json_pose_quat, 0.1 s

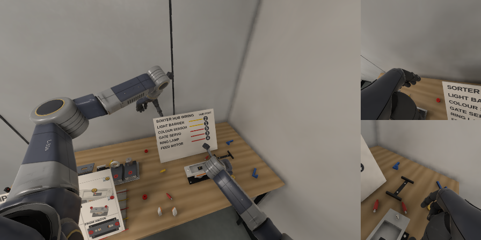R 567 -88 105, 28 20 -94, 55 -83 -1, 44, tips 15 7 120, 15 89 125, 7 44 74, -10 40 66, -21 39 60. L 636 285 383, 13 -8 -99, -36 -93 3, 96, tips 15 12 123, 21 -106 124, 4 -106 125, -13 -107 122, -28 -104 102. Base. Camera 120 20 756, 77 18 -61, 22 -98 0
{"right": {"position": [0.567, -0.088, 0.105], "rotation": [0.055, -0.943, -0.283, -0.165], "gripper": 0.044, "thumb": [0.015, 0.007, 0.120], "index": [0.015, 0.089, 0.125], "middle": [0.007, 0.044, 0.074], "ring": [-0.010, 0.040, 0.066], "little": [-0.021, 0.039, 0.060]}, "left": {"position": [0.636, 0.285, 0.383], "rotation": [0.029, 0.980, -0.182, 0.074], "gripper": 0.096, "thumb": [0.015, 0.012, 0.123], "index": [0.021, -0.106, 0.124], "middle": [0.004, -0.106, 0.125], "ring": [-0.013, -0.107, 0.122], "little": [-0.028, -0.104, 0.102]}, "base": [0.000, 0.000, 0.000]}

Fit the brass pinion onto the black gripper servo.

{"right": {"position": [0.578, -0.140, 0.088], "rotation": [0.050, -0.937, -0.313, -0.144], "gripper": 0.030, "thumb": [0.016, 0.018, 0.107], "index": [0.016, 0.078, 0.108], "ring": [-0.010, 0.040, 0.065], "little": [-0.021, 0.039, 0.059]}}
